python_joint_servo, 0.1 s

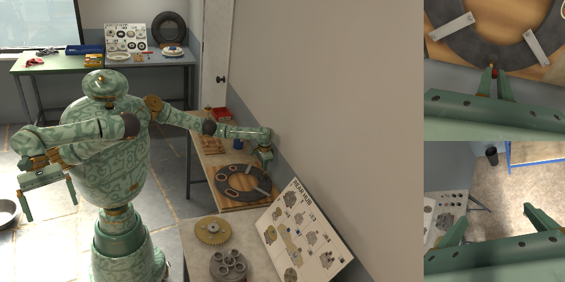R joints 127 -23 66 136 47 118 -125, 308 -458 444, 63 -26 -73, -48 -87 -11, 110. L joints 60 38 -20 47 72 -114 70, 568 532 92, 9 9 -99, -73 68 0, 13. Torso joints 371. Base. Camera 1014 -801 1131, -42 72 -54, 85 53 5
right.servo_j([2.224, -0.400, 1.154, 2.366, 0.819, 2.066, -2.187])
right.gripper.move(0.110)
left.servo_j([1.044, 0.669, -0.347, 0.817, 1.255, -1.982, 1.228])
left.gripper.move(0.013)
torso.move(0.371)
base.move(0.000, 0.000, 0.000)

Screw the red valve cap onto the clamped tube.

left.servo_j([1.048, 0.663, -0.350, 0.808, 1.249, -1.975, 1.225])
left.gripper.move(0.008)
